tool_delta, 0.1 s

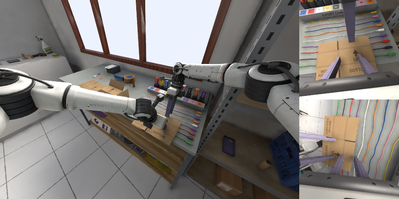R 116 433 422, -15 96 -23, 53 27 80, 39. L 48 453 356, 28 86 42, 84 0 -55, 70. Base. Head -7 38. Camera 479, 0 61 79, 100 0 0

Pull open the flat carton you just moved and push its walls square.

R497505516500500500500 L496498503501499500500 B500500500
